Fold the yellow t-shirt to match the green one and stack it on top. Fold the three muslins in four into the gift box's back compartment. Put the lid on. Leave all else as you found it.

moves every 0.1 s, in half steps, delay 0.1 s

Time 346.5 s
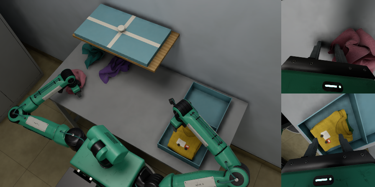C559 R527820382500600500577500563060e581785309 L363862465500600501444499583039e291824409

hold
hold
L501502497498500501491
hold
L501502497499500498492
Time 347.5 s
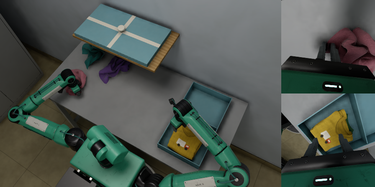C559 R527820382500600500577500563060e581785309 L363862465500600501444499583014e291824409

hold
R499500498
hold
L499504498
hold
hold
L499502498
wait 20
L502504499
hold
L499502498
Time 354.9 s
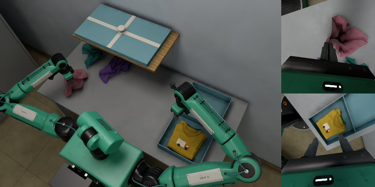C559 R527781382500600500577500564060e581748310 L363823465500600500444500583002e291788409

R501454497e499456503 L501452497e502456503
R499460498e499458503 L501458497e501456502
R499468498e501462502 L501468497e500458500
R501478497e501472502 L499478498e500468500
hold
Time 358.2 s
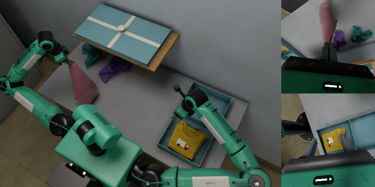C559 R522780384469593519562505578069e587751298 L383764455520597511462497592002e303769429

R488518500509494511500 L560454472505510493500
R488518500509494511500 L557460471502512492500
R487518498509494511500 L556464469502512492500
R486516499510496513500 L556468472502512492500
R488516500509496511500 L556472472503512494500
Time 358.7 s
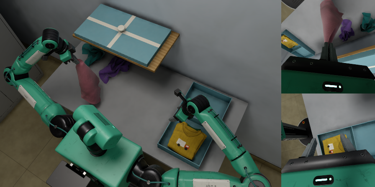C559 R519785385459588524558504581069e588757294 L399752448527595512471497596002e312760438

R490514499510496508500 L555476470503512494500
R490514499508498509500 L555478470504514495500
R488514500508498509500 L555478470504514495500
R489514502507498508500 L556480469502514496500e540466521
R491514501507498508500 L556482469501516495500
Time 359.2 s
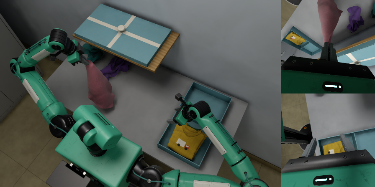C559 R516790385450582530555503583069e588762290 L414746441533594511483495598002e323752446

R490514499508498509500 L555480468503516494500
R490514499508498509500 L557482467504514495500
R490514499507500508500 L560482467502514496500
R491512501507500508500 L562484468502514496500
R488512500507498508500 L561486466502514496500e553470515
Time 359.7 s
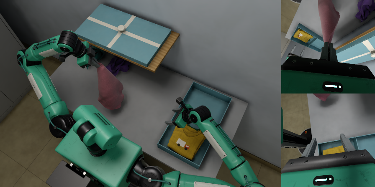C559 R514794386444575534554502584069e588766286 L430741433538592508496493600002e336743451

R488512500508498509500 L561488466503514494500e551472512
R490512499508498509500 L560488465503516494500e554476513
R491512501507498508500 L560490465502516496500e556476513
R491512501507498508500 L560494467502514496500
R491510501504498507500 L551496472502512496500
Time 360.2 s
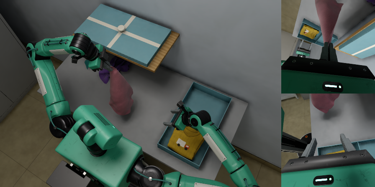C559 R511798386438568538552500585069e588769284 L447739424542591505510490599002e351735455

R493506500503500505500 L538496478502508496500
R493502500504500502500 L521496485501506497500
L507498492
hold
hold
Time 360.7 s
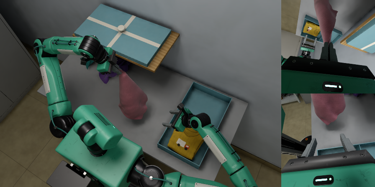C559 R510800387434564540551500586069e587771282 L457738419544590503516489598002e360732456

hold
hold
hold
R497498499 L495500499
L493500500
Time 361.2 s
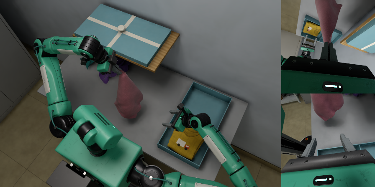C559 R510800387435564540551500586069e587771282 L457738419544590503516489598002e360733456

hold
L497498499
hold
hold
hold
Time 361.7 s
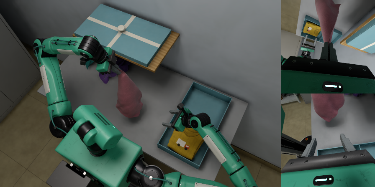C559 R510800387435564540551500586069e587771283 L456738419544590503516489598002e359733456

hold
hold
hold
hold
hold
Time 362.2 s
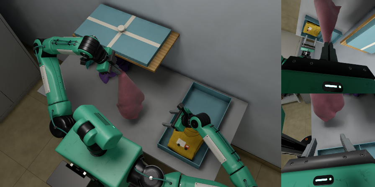C559 R510800387435564540551500586069e587771283 L456738419544590503516489598002e359733456

hold
hold
hold
hold
hold
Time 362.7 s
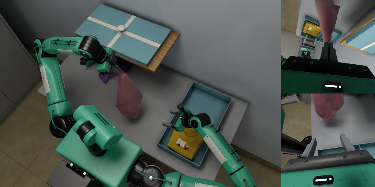C559 R510800387435564540551500586069e587771283 L456738419544590503516489598002e359733456

hold
hold
hold
hold
hold
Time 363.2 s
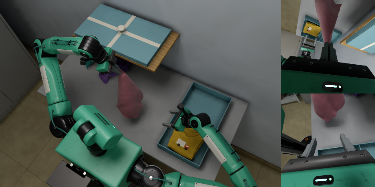C559 R510800387435564540551500586069e587771283 L456738419544590503516489598002e359733456

hold
hold
hold
hold
hold
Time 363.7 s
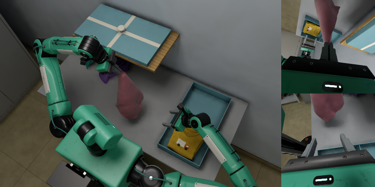C559 R510800387435564540551500586069e587771283 L456738419544590503516489598002e359733456

hold
hold
hold
hold
hold
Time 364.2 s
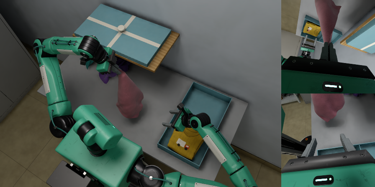C559 R510800387435564540551500586069e587771283 L456738419544590503516489598002e359733456

hold
hold
hold
hold
hold
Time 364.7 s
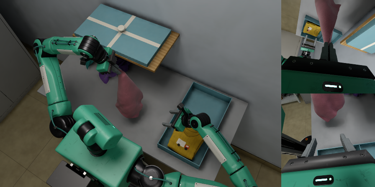C559 R510800387435564540551500586069e587771283 L456738419544590503516489598002e359733456

hold
hold
hold
hold
hold
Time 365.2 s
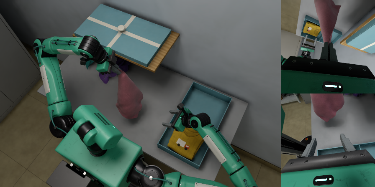C559 R510800387435564540551500586069e587771283 L456738419544590503516489598002e359733456

hold
hold
hold
hold
L497498499503506498500
L497498499506512499500
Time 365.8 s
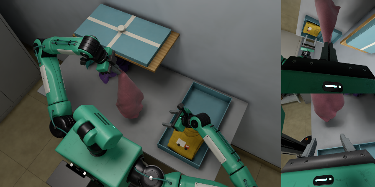C559 R510800387435564540551500586069e587771283 L456738419544590503516489598002e359733456

L499500498510518501500
L499500498513524502500
L499498498514528501500
L496498498514530501500
L496500498514530501500e505506504
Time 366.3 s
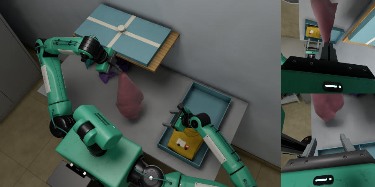C559 R510800387435564540551500586069e587771283 L456738419545589503534480592002e361734458

L497500499514530501500
L497498499516532500500
L499498498516530500500
L499498498514530501500
L497498499514530501500
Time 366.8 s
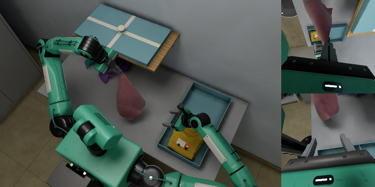C559 R510800387435564540551500586069e587771283 L456738419545589503558468575002e363736459

L497500499514530501500
L496500498514530501500
L499498498516530500500e506506503
L499498498516530500500
L496498498515530503500
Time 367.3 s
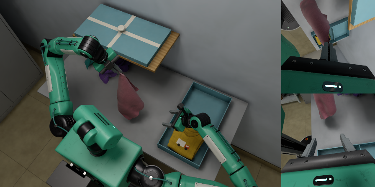C559 R510800387435564540551500586069e587771283 L456738419545589503577460550002e365738460

L497500499514530501500
L497500499514532501500
L497500499514530501500
L496498498516530500500
L498498497516530500500e508504502
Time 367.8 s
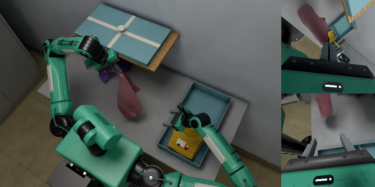C559 R510800387435564540551500586069e587771283 L456739419545589502587456520002e367741462

L499498498514530501500
L497498499514530501500
L497500499514530501500
L497498499515530503500
L497498499515530503500e496496498
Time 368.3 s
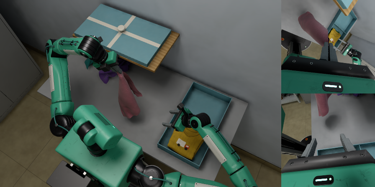C559 R510800387435564540551500586069e587771283 L456739419545589502589455488002e370742463

L498498497516530500500e483488494
L496498498515530498500
L496498498514530501500
L497500499514530501500
L499500498514530501500e505506501
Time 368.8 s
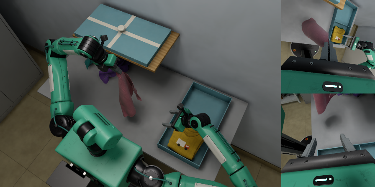C559 R510799387435564540551500586069e587771283 L456738419545589502581460458002e369742462

L497500499514530501500
L496498498514530501500e496496498
L496498498514530501500e488490495
L497498499514526501500
L497498499512522500500
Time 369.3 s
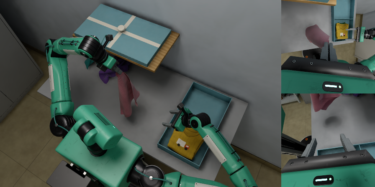C559 R510799387435564540551500586069e587771283 L456739419545589502566469432002e369741462

L499498498507516500500
L497498499504508500500
hold
hold
hold
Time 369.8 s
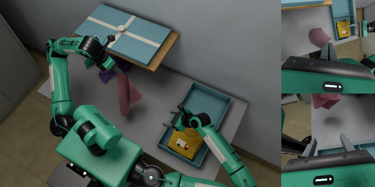C559 R510800387435564540551500586069e587771283 L456738419545589503557474422002e370742462

hold
hold
hold
hold
hold
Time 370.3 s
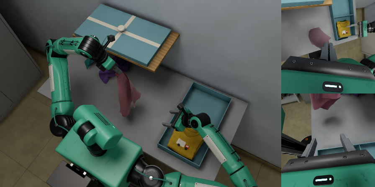C559 R510800387435564540551500586069e587771283 L456738419545589503557474422002e370742462

hold
hold
hold
hold
hold
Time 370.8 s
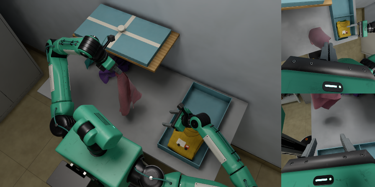C559 R510800387435564540551500586069e587771283 L456738419545589503557474422002e370742462

hold
hold
hold
hold
hold
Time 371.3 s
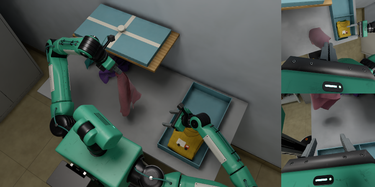C559 R510800387435564540551500586069e587771283 L456738419545589503557474422002e370742462

hold
hold
hold
hold
hold
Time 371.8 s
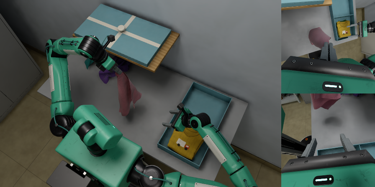C559 R510800387435564540551500586069e587771283 L456738419545589503557474422002e370742462

hold
hold
hold
hold
hold
R497498502501500502500 L498500497497496499500
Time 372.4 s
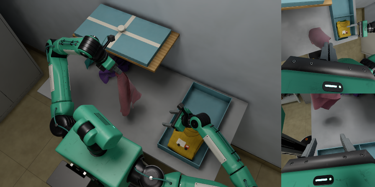C559 R510800387435564540551500586069e587771283 L456738419545589503557474422002e370742462

R495498503502500503500 L500500496495490499500
R493498504503500505500 L499498494493484500500e495492496
R492498507504500507497 L500498493490480499500
R491496508504500507500 L499498491488476500500
R490496511504500507500 L499498491488476500500
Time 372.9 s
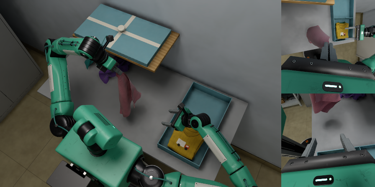C559 R509799388432560541551500586066e588772283 L457739418545589502567468433002e369741462

R490498511504500507500 L501498490487476498500
R491498508504500507496 L501498490487474498500
R491496508504500507500 L499498491487474498500
R491496508505500509500 L499498491487474498500e493490495
R491496508505500509500 L500500493488476500500e494488494
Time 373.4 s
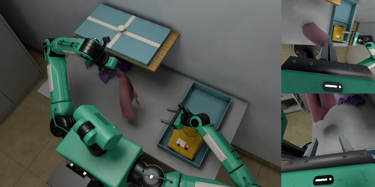C559 R507799391428554543551500586062e588773285 L458738416545589502580461455002e368738461

R492496510506500506497 L500498493488476500500
R492496510506500506500 L499498491487474498500
R492498510505500509500 L499498491487474498500
R491496508505500509500 L501500490487476498500
R491496508504500507496e501500509 L501500490488476500500
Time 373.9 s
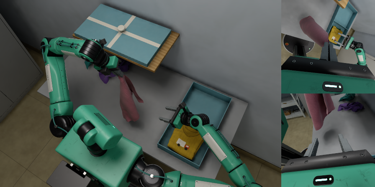C559 R505799394424546545551500586059e588775286 L458738414545589503588456480002e367735459

R491496508504500507500 L499498491488474500500
R491498508504500507500 L500498493487474498500
R491498508504500507500 L500498493487476498500
R489496509505500509497 L499498491486476499500
R492496510505500509500 L501498490488474500500e496486493
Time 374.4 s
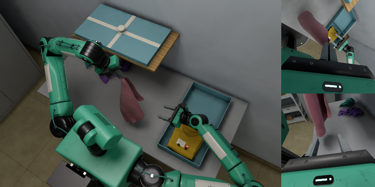C559 R503798396421539547551500586052e589776288 L459738412545589502589455506002e367733458

R492496510504500507500 L501500490488474500500e496486493
R491496508504500507500 L499498491487474498500e494490494
R491496508505502509496 L500498493487474498500
R492498510505502509500 L500498493487476498500
R492498510504500507500 L501498490488476500500
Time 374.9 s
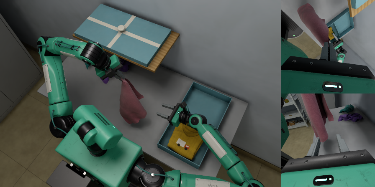C559 R501797399418531549552501586048e589778290 L460739410545589503584457533002e366729456

R491496508506500506500 L499500491488476500500
R491496508506500506497 L499500491487476498500
R492496507504500507500 L499498491487476498500
R492496507504500507500 L500498493488476500500
R493496504503500505500 L500498493491482501500
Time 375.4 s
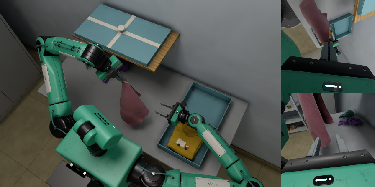C559 R499797402417524550551500586045e589782293 L461739408545589502574461555002e365727455

R495498503502500503500e500520504 L499498494495488499500
L498498497497494499500
R496498500501500502500
R497498499
hold
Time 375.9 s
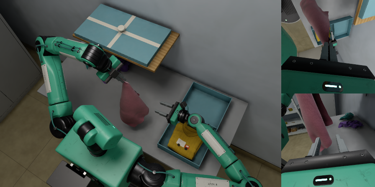C559 R498797403416520550551500586045e589785294 L461739408545589502569464563002e366726454

hold
hold
hold
hold
hold
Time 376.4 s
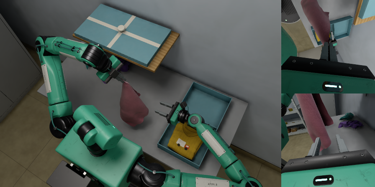C559 R499797403416520550551500586045e589785294 L461739408545589502569464562002e366726454

hold
hold
hold
hold
hold
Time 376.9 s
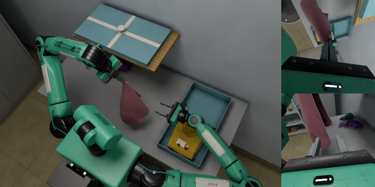C559 R499797403416520550551500586045e589785294 L461739408545589502569464562002e366726454

hold
hold
hold
hold
hold
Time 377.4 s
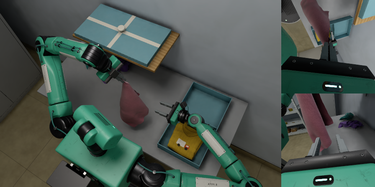C559 R499797403416520550551500586045e589785294 L461739408545589502569464562002e366726454

hold
hold
hold
hold
hold
hold
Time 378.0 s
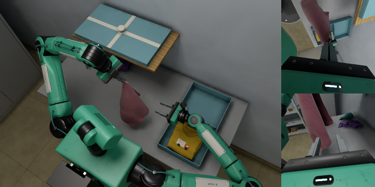C559 R499797403416520550551500586045e589785294 L461739408545589502569464562002e366726454

hold
hold
hold
hold
R499500505500494500500
R500500512501488502497
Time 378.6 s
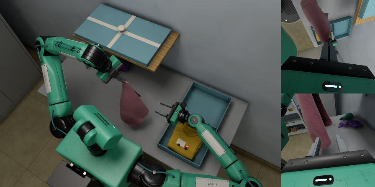C559 R499797403416520550551500586045e589785294 L461739408545589502569464562002e366726454

R500502521502484503500e498536540
R499502526502478503500e496550553
R497504527502476503500e492552562
R496504528500474504500e490552566
R493504527500474504500e485554569
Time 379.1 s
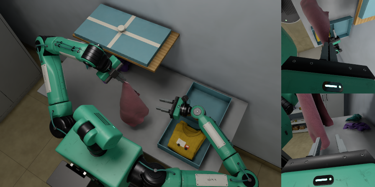C559 R499798408408518535536500593042e588795305 L461739408545589503569464562002e366726454

R490502527502474503500e481552571
R486502524502474503500e477550571
R485502522502474503497e472548572
R484502521501474506500e468546572
R482502520500474504500e465542571
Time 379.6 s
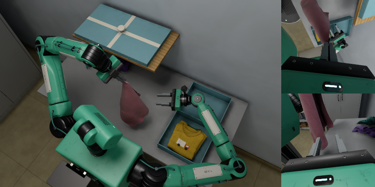C559 R497799416402514512512500599039e583808324 L461739408545589502569464562002e366726454

R479502519500474504500
R476502519500474504500
R474502520500474504500e460522574
R470502520500474504497e451530575
R469502518499474505500
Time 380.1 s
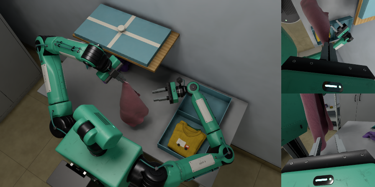C559 R492800421401509487487500599039e574816342 L461739408545589502569464562002e366726454

R471500517499476503500
R475500512499482503500
R481498507499488503500
R489498502501494502500
hold
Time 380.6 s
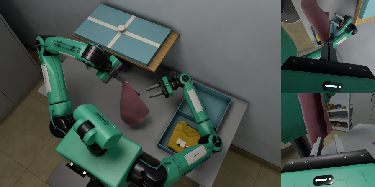C559 R485801426405505468468500595036e564819357 L461739408545589502569464562002e366726454

hold
hold
hold
R494498497
R485498495
R478498490e488516503
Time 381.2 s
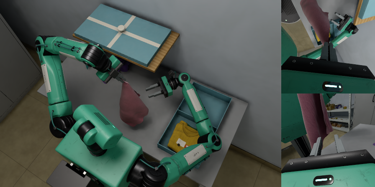C559 R484801426406505467467500594036e563819358 L461739408545589502569464562002e365726454

R471498487e480528502
R469498486e481524504
R466498485
R467498487
R469500486
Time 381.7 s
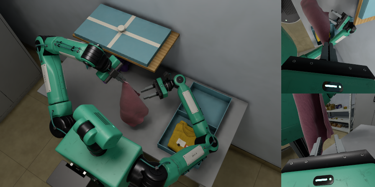C559 R476800423406506467467500594036e560824358 L461739408545589502569464562002e365725454

R475498489
R483498491
R493498495
hold
hold
